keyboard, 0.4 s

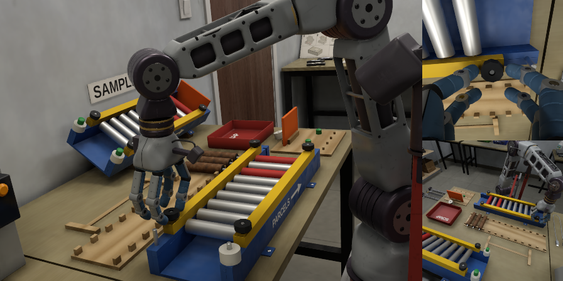R -124 344 703, -7 100 5, -51 1 -86, 34, tips 18 -25 147, 18 25 147, -18 24 147, -18 -24 146. Camera 434, -3 30 95, 99 10 0

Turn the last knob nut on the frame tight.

> s13 q46
